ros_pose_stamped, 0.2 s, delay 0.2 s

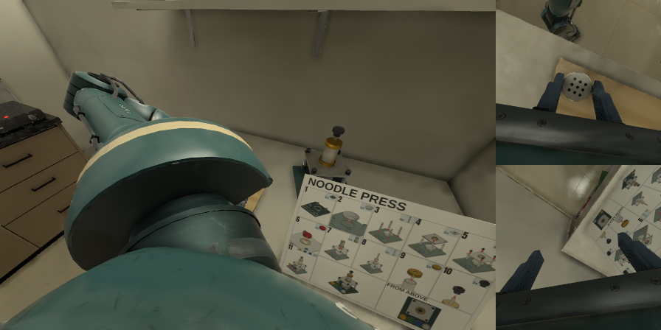R 408 -91 359, 0 0 -100, 0 100 0, 110. L 127 385 88, -22 -26 -94, -79 61 1, 42. Base. Head 66 42. Camera 64 76 589, 30 69 -66, 92 -40 0
right_pose: {position: {x: 0.4080, y: -0.0914, z: 0.3591}, orientation: {x: -0.001, y: -1.000, z: -0.001, w: 0.000}}
right_gripper: {position: 0.1100}
left_pose: {position: {x: 0.1275, y: 0.3849, z: 0.0884}, orientation: {x: 0.434, y: -0.884, z: 0.068, w: 0.157}}
left_gripper: {position: 0.0422}
base: {forward: 0.0000, left: 0.0000, turn_left: 0.000}
head: {pan: 1.159, tilt: 0.726}

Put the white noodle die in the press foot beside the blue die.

right_pose: {position: {x: 0.4070, y: -0.0905, z: 0.3598}, orientation: {x: -0.001, y: -1.000, z: 0.000, w: 0.000}}
left_pose: {position: {x: 0.1269, y: 0.3856, z: 0.0881}, orientation: {x: 0.434, y: -0.885, z: 0.069, w: 0.156}}
left_gripper: {position: 0.0322}
base: {forward: -0.0281, left: 0.0423, turn_left: -0.109}
